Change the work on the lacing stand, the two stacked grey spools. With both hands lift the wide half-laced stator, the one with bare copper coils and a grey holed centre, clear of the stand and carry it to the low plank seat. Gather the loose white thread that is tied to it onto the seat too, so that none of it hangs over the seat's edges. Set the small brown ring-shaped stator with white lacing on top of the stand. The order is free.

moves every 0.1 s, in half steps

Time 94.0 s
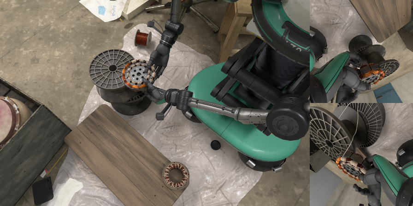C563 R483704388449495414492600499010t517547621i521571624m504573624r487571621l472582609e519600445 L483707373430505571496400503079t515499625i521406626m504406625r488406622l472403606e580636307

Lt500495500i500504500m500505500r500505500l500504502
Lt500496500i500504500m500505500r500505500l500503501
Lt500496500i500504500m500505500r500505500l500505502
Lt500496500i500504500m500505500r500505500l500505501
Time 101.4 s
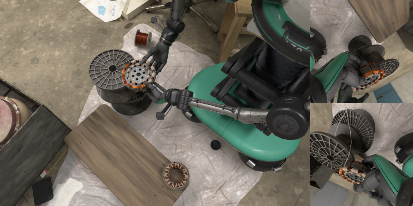C563 R480705394433507426507600504064t515507625i521585625m504586625r488586621l472584609e522595448 L483707373430505571497400505019t511474623i519434625m505446625r487434621l473444609e580636307

Rt500504500i500495500m500495500r500495500l500495500 Lt519467486m500507498r500505498
R500498500t500504500i500495500m500495500r500495500l500496500
Rt500504500i500495500m500495500r500495500l500496500
Rt500504500i500495500m499495500r500495500l500495500
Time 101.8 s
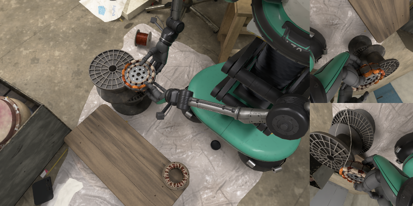C563 R480705394433507426507600504054t515511625i521580625m505580625r488581621l472580609e522596448 L483707373430505571497400505019t512473623i519434625m505446625r487434621l473444609e580636307

Rt500504500i500495500m499495500r500495500
Rt500504500i500495500m500495500r500495500l500501500
Rt500504500i500495500m500495500r500495500
Rt500505500i500495500m500495500r500495500
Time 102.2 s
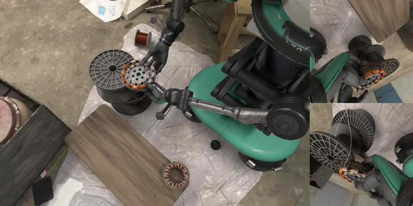C563 R480705394433507426507600504043t515516625i521574626m504574625r488575621l472580609e522596448 L483707373430505571497400505019t512473623i519433625m505446625r487435621l473444609e580636307

Rt500505500i500495500m500495500r500495500
Rt500505500i500500499m500495500r500495500
Rt500505500i500501500m500495500r500495500
Rt500505500m500495500r500495500
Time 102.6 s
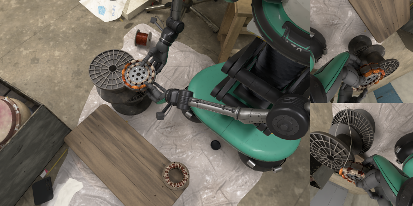C563 R480705394433507426507600504034t515522625i521573625m504568625r488570622l472580609e522596448 L483707373430505571497400504018t512473623i519433625m505446625r487435621l473444609e580636307

Rt500505500m500495500r500495500 Lm499506499r500504499
Rt500505500m500495500r500495500
Rt500505500m500501500r500494500
Rt500505500m500501500r500494500
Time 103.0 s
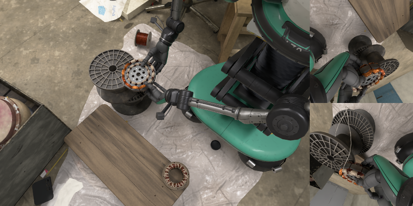C563 R480705394433508426507600504027t515528625i521573626m504565626r488566622l472580609e522596448 L483707373430505571497400504018t512473623i519433625m504446625r487435621l473444609e580636307

Rt500505500r500494499
Rt500500499i500499500m500499500r500495499
Rt501512496i500492498m500496498r500498499
Rt502524491i499486497m500492497l500499500
Rt504533486i499482495m501490496l500498500
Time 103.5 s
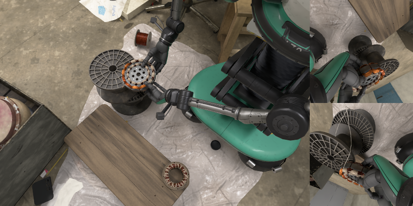C563 R480705394433507426507600504020t515533623i521569625m504565625r488566622l472580609e522596448 L483707373430505571497400504019t512473623i519433625m504446625r487435621l473444609e580636307

Rr500496499
Rt505526488m501489496r500495499
R502496501t507522490i500485496m500489496r500494499l500498500 Lm500505500
hold
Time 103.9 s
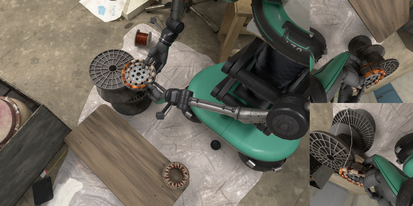C563 R480705394433508426507600505013t512538622i521568624m505564624r488565622l472578609e522596448 L483707373430505571497400505019t512473623i519433625m504446625r487435621l473444609e580636307

Rt508523490r500491497
Rl500498500
hold
R502492500 L501492498
R501482498 L501482496502498500500
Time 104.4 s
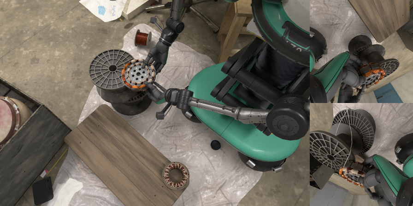C563 R480704394433508426506600505013t513538622i521567624m504564624r488564622l472576609e522595448 L483706373430505571497400505019t513473623i519433625m505446625r487435621l473444609e581636306

R499468496496498501500t509524489l500498500 L500468494500496500500e516510475
R497454495495496503500 L500452492500494502500
R495438489493494506500 L499436488501494504500
R494424483494494508500t505523490r500494498l500498500 L497422482501492506500
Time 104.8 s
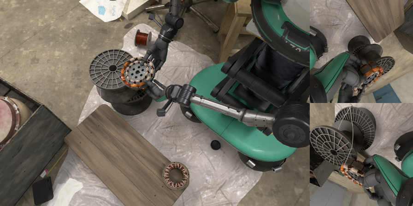C563 R479697392435507424506600504013t516538622i521568624m504565624r488563621l472574609e520588449 L483698372428507569497400507019t516474624i519433625m505447624r487438620l473444609e585639302

R491416473492494508500 L497412472500492508500i502521492r500502500e538514470
R487408458490494511500 L495404458501490510500e533510461
R483408442489490513500t505522490i500484495m500488496l500498500e521458509 L494404444501488512500e535510460
R482414430487486516500e535478509 L493408434498484515500e545514482
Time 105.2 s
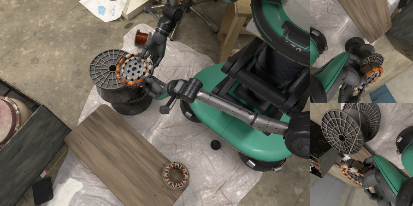C563 R477680383440502420502600502013t516538622i521568624m504565624r488563621l472572609e520577451 L482681363424506565501401510020t517475624i520433625m505448624r487438620l473444609e593641295

R480422423486482516500e526494506 L494416427494480516500e556520510
R481426416483482515500l500498500 L495422423494480516500e559520528
R482430414485484514500 L494422419494480516500e548516527
R482430412487484514500 L493424417496482516500e535508509
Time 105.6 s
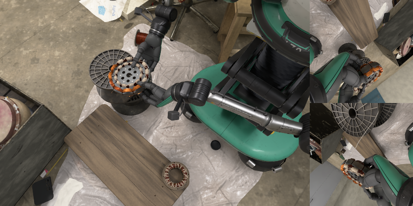C563 R474665366451491413494600494012t516539622i521568624m504564624r488562621l472570609e523576451 L480666346416504554507402518020t517475624i521433625m505448624r487439620l473444609e603645298

R481426410487484514500t504521490l500498500 L493426417496482516500t512466486i500522492m499502501r500502499e523504492
R481426410487484514500 L493426417495482514500e514500482
R482426412485484514500 L494424421493482514500e510500483
R482424414485482512500 L493422423494480516500e507500488
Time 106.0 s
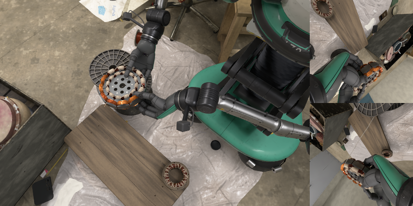C563 R470652348462482409487598486012t516539621i521568624m504564624r488562621l472569609e521581451 L479651329410501544512404525020t517475624i521433625m504448624r487439620l473444609e606645295

R483420418485482514500t503521491l500498500 L494420427494482516500e505500488
R484414422487484514500 L495414431496484516500t511465486m500501502e499498488
R486406429489486513500 L495408439496484516500e491496488
R486400436489488513500 L494404446496486516500e484494487
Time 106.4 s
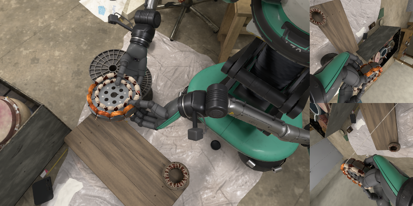C563 R467636332475475407482596479012t516539621i521568624m504564624r488562621l472568609e516585449 L478635314406495533516407532020t517475624i521433625m504448623r487439620l473444609e605644292

R488396443488488511500t503520491m501487496l501497499 L494400452498488515500e479494491
R489392447488488511500e468498490 L495396456498488515500t510465486r501501500e474492494
R492396453491488513500e477510489 L496400462496486516500e472492495
R493402456491488513500e482526488 L495406466496486516500e470490495
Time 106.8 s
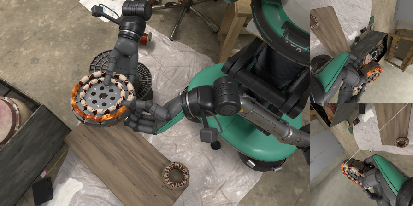C563 R464616321485469406477594473012t516539621i521568624m504564624r488562621l473568609e512588447 L477616304404489525520409538020t517475624i521433625m504448623r487439620l473444609e599642290

R494412462490490511500e481532484 L496416470497490513500e472490497
R495422466490490509500e475522484 L497424474499492513500t509465486m499500503e473490490
R497432472492492508500 L498436478499492513500e477488481
R498442478493492506500 L497446482499492511500e480490485
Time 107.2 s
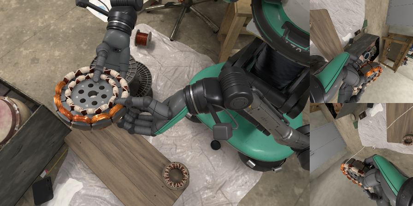C563 R462602314492466406474591469012t516539621i521567624m504564624r488562621l473567609e507592444 L476602298403485520523412541020t517475624i521433625m504448623r487439620l473444609e593639287

R499450482493494506500 L498454486498494509500e485490489
R501460487493496504500t502520492l500499500 L499462490500496508500e490492486
R502472491495496503500 L499474494t508465486e494494485
L500484498501498506500e498498492
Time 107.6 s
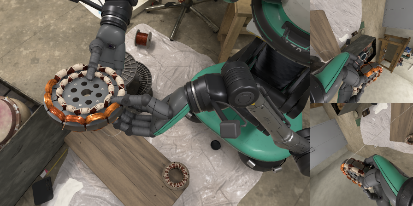C563 R461595311496464407472590467012t516539622i521567624m504564624r488562621l473568609e503591442 L476595296403483517523413543020t516475624i521434625m504448623r487439620l473444609e590637284

hold
hold
R506488500
hold
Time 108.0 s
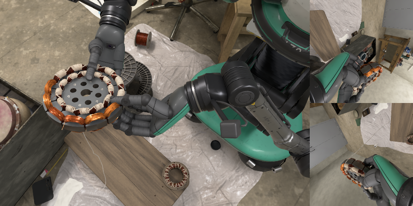C563 R461595311496464407472590467012t516539622i521567624m504564624r488562621l473568609e503591442 L476595295403482517523413543020t516475624i521434625m504448623r487439620l473444609e589637284

hold
hold
hold
Lt507465486m500499504
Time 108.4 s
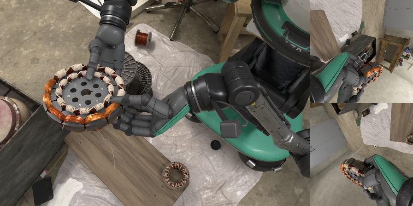C563 R461595311496464407472590467012t516539622i521567624m504564624r488562621l473568609e503591442 L476595295403482517523413543020t516475624i521434625m504448623r487439620l473444609e589637284

Rt501519492
hold
hold
hold
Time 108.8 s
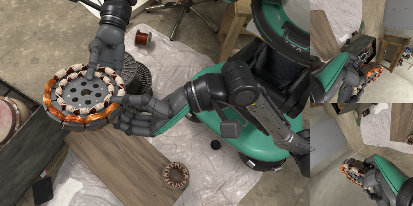C563 R461595311496464407472590467012t516539622i521567624m504564624r488562621l473568609e503591442 L476595295403483517523413543020t516475624i521434625m504448624r487439620l473444609e589637284

hold
hold
hold
hold
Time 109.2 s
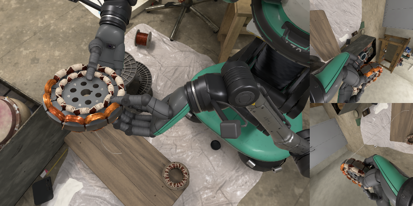C563 R461595311496464407472590467012t516539622i521567624m504564624r488562621l473568609e503591442 L476595295403483517523413543020t516475624i521434625m504448624r487439620l473444609e589637284

hold
hold
Lt506465486i499522491
hold
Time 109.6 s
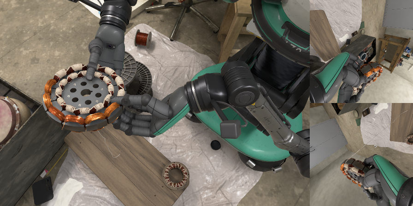C563 R461595311496464407472590467012t516539622i521567624m504564624r488562621l473568609e503591442 L476595295403483517523413543020t516475624i520434625m504448624r487439620l473444609e589637284

hold
hold
Rt501518493l501498500
hold
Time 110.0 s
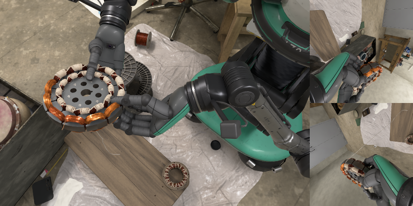C563 R461595311496464407473590467012t516539622i521567624m504564624r488562621l473568609e503591442 L476595295403482517523413543019t516475624i519434624m504448624r487439620l473444609e590637284

Lt505465486
hold
hold
hold
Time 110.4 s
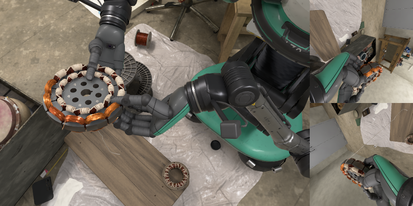C563 R461595311496464407473590467012t516538622i521567624m504564624r488562621l473568609e503591442 L476595295403482517523413543019t515475624i519434624m504448624r487439620l473444609e590637284

hold
hold
hold
hold
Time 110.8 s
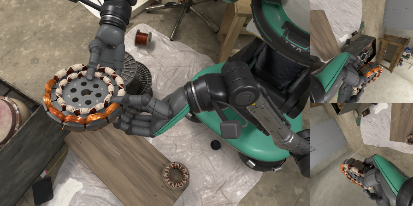C563 R461595311496464407473590467012t516538622i521567624m504564624r488562621l473568609e503591442 L476595295403482517523413543019t515475624i519434624m504448624r487439620l473444609e590637284

hold
hold
Lt504465486
hold
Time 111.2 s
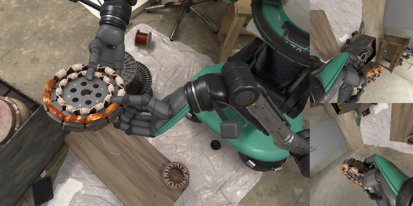C563 R461595311496464407473590467012t516538622i521567624m504564624r488562621l473568609e503591442 L476595295403482517523413543019t515475624i519434624m504448624r487439620l473444609e590637284

hold
hold
hold
hold
R506502499496500501500t501517494i500485496l499498499 L500506500
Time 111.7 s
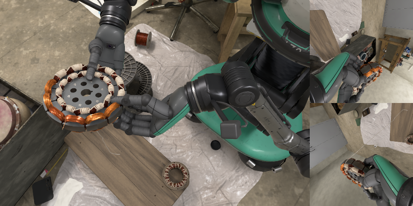C563 R461595311496464407472590466012t516538622i521567624m504564624r488562621l473568609e503591442 L476595295403482517524413542019t515475624i519434624m504448624r487439620l473444609e590637284

R508520498498502499500 L502522500501500504500
R510540498500502498500 L501542498502502501500
R510552498501502496500e503516497 L503556497504502499500e539514498
R512572497501504496500e513544493 L505576497506502499500e547516496
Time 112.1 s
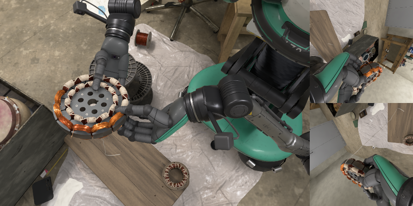C563 R462607311493466406474591469013t516538622i521567624m504564624r488562621l472568609e503592442 L476606295403484519522411541019t515475624i519434624m504448624r487439620l473444609e595639284

R512586497502504493500e528570487 L505590495507504496500t503465486e551516499
R512594497502504493500e539584484 L504598493507504496500e552516501
R511592495502504493500e538574480 L506596492505504497500e548516517
R513594495502506493500e528554480 L507598494505504497500e544518528
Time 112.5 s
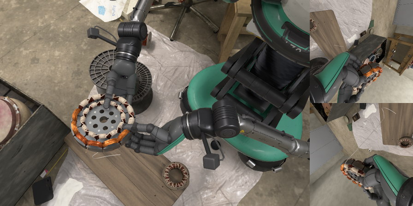C563 R464629310488470405478594473013t516538622i521567624m504564624r488562621l472568609e510608438 L477628293403489522519409536019t515475624i519434624m504448624r487439620l473444609e605642284

R511592495502506493500e518538483 L506598492505504497500e538512519
R512592497504504493500 L506598492507504496500e532506504
R510594498504504493500 L506598492507504496500e526502497
R509594496504506493500 L506598492507504494500e519500495
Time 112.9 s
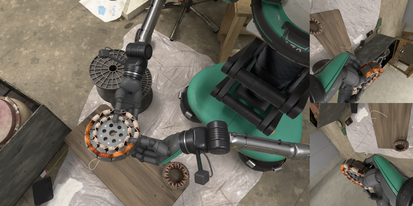C563 R465651309483475405483596478013t515538622i521567624m504564624r488562621l472568609e513616434 L478650292404493525515406531019t515475624i519434624m504448624r487439620l473444609e611644285

R509592496504506493500 L506598492507504494500e513498493
R510592498504506493500 L506598492507504496500e506498490
R508592498504506493500 L506598492507504496500e499496490
R508594498506506492500 L506600490509504494500e492496485
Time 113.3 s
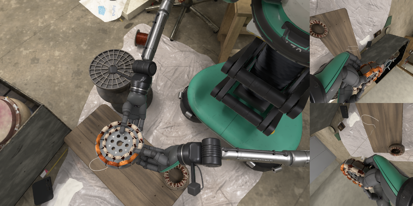C563 R467672308478481404488598483013t515538622i521567624m504564624r488562621l472568609e515623429 L479672291404497529511404526019t515475624i519434624m504448624r487439620l473444609e612643283

R505592497506506492500 L503598489509502496500e483494484
R505592497506508492500 L504600491509502496500e477490481
R505592497506508492500 L504598491509504494500
R508592498506506492500 L506598490509504494500
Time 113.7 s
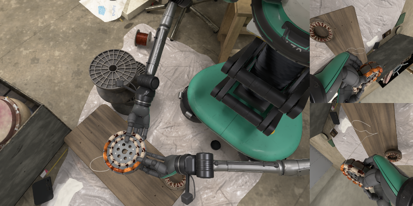C563 R469694307473488404493599490013t516538622i521567624m504564624r488562621l472568609e514629421 L479694290406501533506402519019t514475624i519434624m504448624r487438620l473444609e607640279

R506588499505506495500l501497500 L506594490507502496500
R501560498503504495500 L503564489505500497500
R500530498501504498500 L501534489t502465485i502522492
R498512500 L500516494502500501500
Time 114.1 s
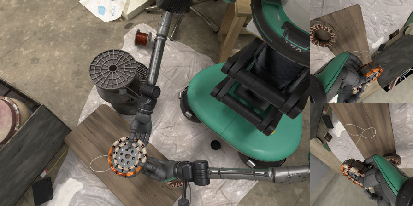C563 R469707306471492405496600493013t516538622i521567624m504564624r488562621l473568609e509632414 L480707290406503535503401515020t514475624i520434625m504448624r487438621l473444609e598637275

R501514504500502498500 L502518493502500500500
R498512500500502498500 L501520489i499521492
R498514500 L501520487500498500500e476492502
R498516500501504498500 L500522485e490512532
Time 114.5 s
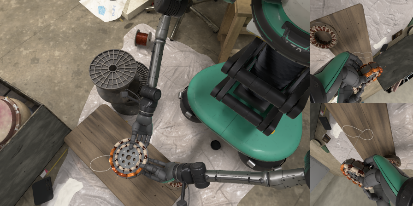C563 R470712306470494405497600494013t515538622i521567624m504564624r488562621l473568609e507632411 L480712289407504537501401514019t514475624i520434625m504448624r487438621l473444609e592633272

R499520502 L503526487500498500500e496524550
R499512504 L506518490e499518537
R497500505 L504506493e500508515
Le503504503
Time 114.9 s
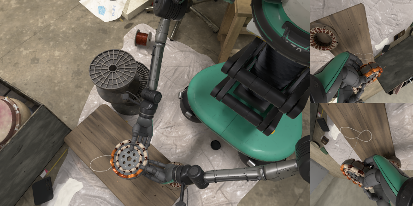C563 R470716306469495405498600495013t515538622i521567624m504564624r488562621l473568609e506633408 L480716289407505537501401513019t514475624i520434625m504448624r487438621l473444609e591636279

R497490505
hold
L504494491
Rt501518493m501487495r500496499l499498500
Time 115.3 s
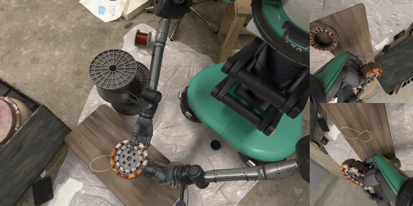C563 R470716306469495405498600496013t515538622i521567624m504564624r488562621l473568609e506633408 L480716289407505537500401513019t514475624i520433625m504448624r487438621l473444609e591636280

hold
hold
hold
hold
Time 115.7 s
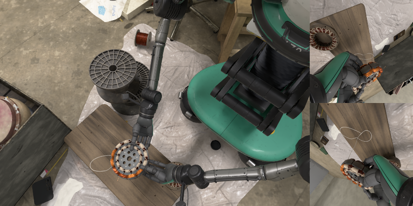C563 R470716306469495405498600496013t515538622i521567624m505564624r488562622l472568609e506633408 L480716289407505537500401513019t514475624i520433625m504448624r487438621l473444609e591636279

Rr499497499l500496499
hold
hold
hold
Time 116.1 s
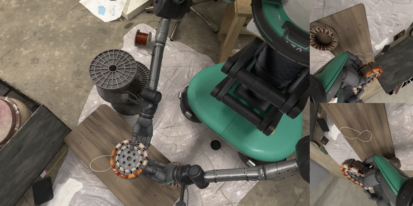C563 R470716306469495405498600496013t515538622i521567624m505564624r487562622l472568609e506633408 L480716289407505537500401513019t514475624i520433625m504448624r487438621l473444609e591636279

hold
hold
hold
hold
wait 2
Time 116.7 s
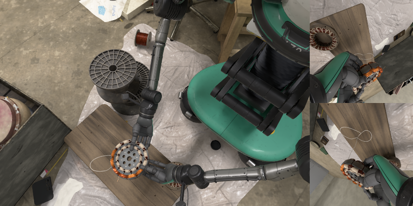C563 R470716306469495405498600496013t515538622i521567624m505564624r487562622l472567609e506633408 L480716289407505537500401513019t514475624i520433625m504448624r487438621l473444609e591636279

Le508512515
hold
Le512516522
R498482507 L503488495
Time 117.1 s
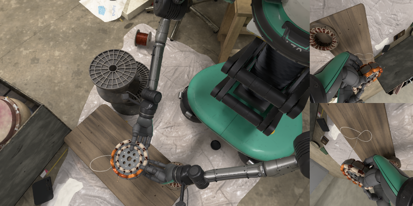C563 R470715306469495405498600496013t515538622i521567624m505564624r487562622l472568609e506633408 L480716289407505537500401513019t514475624i520433625m504448624r487438621l473444609e592637282

R499470511 L506474500499496504500
R500452516495500503500 L506456507498496507500e543510481
R504436522 L510440516498496507500e554516494
R506422530493498506500 L511426526496496509500e566524514
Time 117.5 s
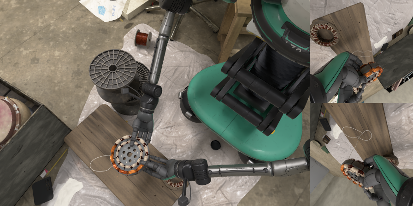C563 R471707309470494405498600495013t515538622i521567624m505564624r487562622l472567609e511632415 L481708292407504536501401515019t514475624i520433625m504448624r487438621l473444609e600640281

R507404533491498506500 L512406532494494510500e571526534
R507394535492496508500 L513396534494494510500e566526547
R509386535490496509500 L513390534495494512500e556520550
R509388535490498509500 L513392536495494512500e547516548
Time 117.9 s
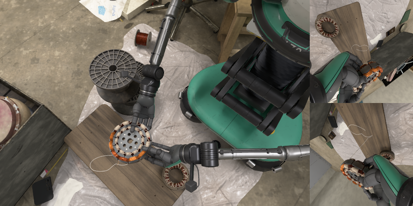C563 R473687317473490404494599491012t515538622i521567624m505564624r487562622l472567609e519625428 L484687300406502534504402519019t514475624i520433625m504447624r487438621l473444609e613644289

R509390537489498507500 L513394536495494512500e539512546
R509388537490496509500 L513392536495494512500e530508546
R509386535490496509500 L513390536495494512500e524504545
R511388534491498506500 L514392538495494512500e519502541
